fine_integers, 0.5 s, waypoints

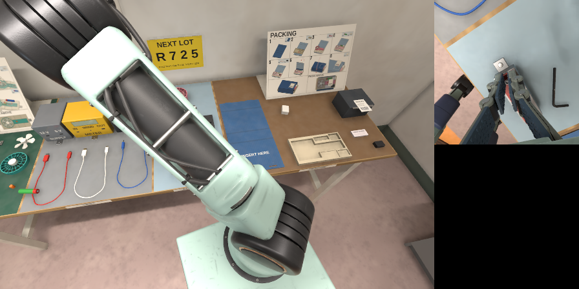R 397 119 53, 0 1 -100, 89 -45 0, 8. Base. Camera -13 110 754, 52 -19 -83, -35 -94 0
39711,11878,5314,-26694,-16502,-122,771,0,0,0

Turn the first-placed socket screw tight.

39802,11687,5313,-29612,-10321,-147,0,-4,2,-1
